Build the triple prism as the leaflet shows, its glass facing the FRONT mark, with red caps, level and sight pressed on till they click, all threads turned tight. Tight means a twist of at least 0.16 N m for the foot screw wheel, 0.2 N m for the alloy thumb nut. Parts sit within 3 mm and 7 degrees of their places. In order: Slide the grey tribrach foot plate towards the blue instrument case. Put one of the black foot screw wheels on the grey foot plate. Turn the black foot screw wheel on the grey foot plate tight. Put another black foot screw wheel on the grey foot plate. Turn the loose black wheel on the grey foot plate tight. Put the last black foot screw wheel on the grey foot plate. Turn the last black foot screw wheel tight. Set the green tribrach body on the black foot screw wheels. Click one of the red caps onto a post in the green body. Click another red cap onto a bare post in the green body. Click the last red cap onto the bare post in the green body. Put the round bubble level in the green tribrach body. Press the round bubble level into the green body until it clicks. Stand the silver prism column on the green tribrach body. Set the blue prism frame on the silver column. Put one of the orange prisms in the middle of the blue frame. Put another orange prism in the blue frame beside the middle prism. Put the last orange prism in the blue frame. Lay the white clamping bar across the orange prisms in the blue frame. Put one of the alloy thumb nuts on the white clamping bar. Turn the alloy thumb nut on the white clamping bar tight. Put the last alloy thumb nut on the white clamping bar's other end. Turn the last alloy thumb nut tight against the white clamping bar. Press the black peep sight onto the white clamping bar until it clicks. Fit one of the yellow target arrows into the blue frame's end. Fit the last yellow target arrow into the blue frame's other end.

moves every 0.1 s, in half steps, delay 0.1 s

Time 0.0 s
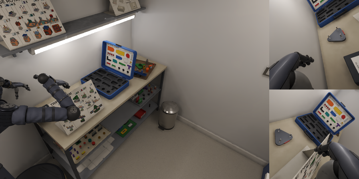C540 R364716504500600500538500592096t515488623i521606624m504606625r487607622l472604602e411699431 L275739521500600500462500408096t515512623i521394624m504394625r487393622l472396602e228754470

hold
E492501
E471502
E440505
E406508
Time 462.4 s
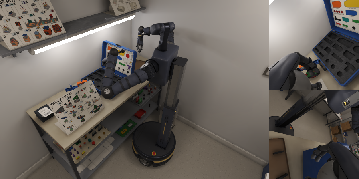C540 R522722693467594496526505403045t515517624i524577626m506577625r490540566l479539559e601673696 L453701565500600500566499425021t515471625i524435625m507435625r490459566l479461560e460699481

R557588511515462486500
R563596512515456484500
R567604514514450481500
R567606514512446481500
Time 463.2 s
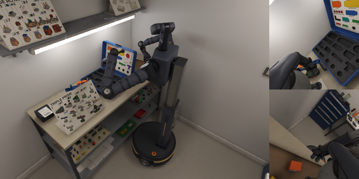C540 R549766698494600499587504450045t515517624i524577626m506577625r490540566l479539559e595680697 L453701565500600500566499425021t515471625i524435625m507435625r490459566l479461560e460699481

R513560504503458490500
R506546500502466492500
R502526501501482496500
R502508501
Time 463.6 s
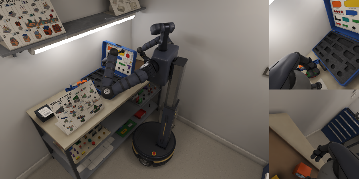C540 R551775699500600500596500472045t515517624i524577626m506577625r490540566l479539559e589683697 L453701565500600500566499425021t515471625i524435625m507435625r490459566l479461560e460699481

hold
hold
R500518500502498501500
R500538500t500502500i500497500m500497500
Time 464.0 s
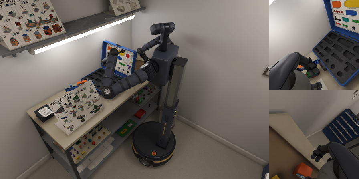C540 R551776699500600500596500472045t515517624i524577626m506577625r490540566l479539559e589684697 L453701565500600500566499425021t515471625i524435625m507435625r490459566l479461560e460699481

R500548500t500506500m500498500r500500499
R499544502t500503500i500497500m500497500r499500500
R500526500t500510500i500490500m500490500r499500500
R500508500t500505499i500496499m500497499r500500499
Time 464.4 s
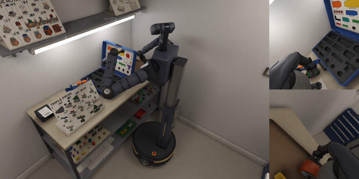C540 R551786699500600500596500473036t516522624i524572626m506572625r489540566l479539559e584688696 L453701565500600500566499425021t515471625i524435625m507435625r490459566l479461560e460699481

Rt501521495i499489497m499490497r501500498l500500498
Rt500498500i500499500m500495500r501500500l501500500
Rt500499501i500500501m500500501
Rt501515496i499492498m500494498r500500499l500500499
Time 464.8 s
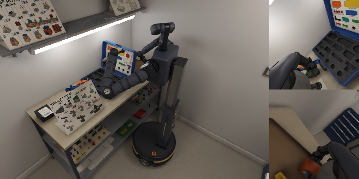C540 R551786699500600501596500473028t516526624i524568625m506568625r490540565l479539559e584688696 L453701565500600500566499425021t515471625i524435625m507435625r490459566l479461560e460699481

Rt503533487i498484495m499488494r500500497l500500497
R500498500500498500500t504539482i498480493m499483492
R500486500500494500500r500500497l501501497
R500472500498486499500t504538483i498478493m499481492r500500497
